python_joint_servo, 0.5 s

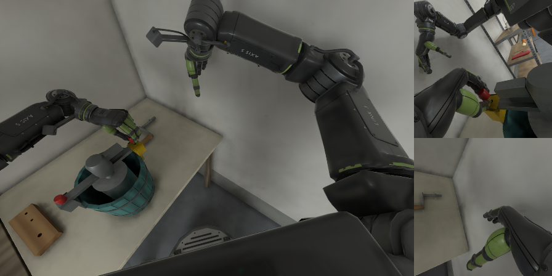R joints 94 26 -74 95 -120 93 -117, 555 -73 1150, 0 -1 -100, 100 0 0, 96, tips 15 -12 123, 21 106 124, 4 106 125, -13 107 122, -28 104 102. L joints 75 45 -80 69 -35 86 90, 469 169 1015, -20 -42 -88, 27 85 -46, 8, tips 14 -34 124, 24 -60 125, 6 -56 124, -10 -43 56, -22 -41 51. Torso joints 471. Base. Camera 98 -15 1433, 60 -13 -79, -22 -98 0
right.servo_j([1.641, 0.459, -1.285, 1.659, -2.086, 1.622, -2.034])
right.gripper.move(0.096)
right.move_thumb(0.015, -0.012, 0.123)
right.move_index(0.021, 0.106, 0.124)
right.move_middle(0.004, 0.106, 0.125)
right.move_ring(-0.013, 0.107, 0.122)
right.move_little(-0.028, 0.104, 0.102)
left.servo_j([1.305, 0.786, -1.405, 1.197, -0.606, 1.496, 1.571])
left.gripper.move(0.008)
left.move_thumb(0.014, -0.034, 0.124)
left.move_index(0.024, -0.060, 0.125)
left.move_middle(0.006, -0.056, 0.124)
left.move_ring(-0.010, -0.043, 0.056)
left.move_little(-0.022, -0.041, 0.051)
torso.move(0.471)
base.move(0.000, 0.000, 0.000)

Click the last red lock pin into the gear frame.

right.servo_j([1.640, 0.458, -1.285, 1.657, -2.087, 1.621, -2.035])
left.servo_j([1.297, 0.781, -1.406, 1.190, -0.609, 1.493, 1.562])
left.gripper.move(0.000)
left.move_thumb(0.015, -0.043, 0.121)
left.move_index(0.022, -0.051, 0.122)
left.move_middle(0.006, -0.054, 0.124)
left.move_ring(-0.010, -0.042, 0.056)
left.move_little(-0.021, -0.041, 0.051)
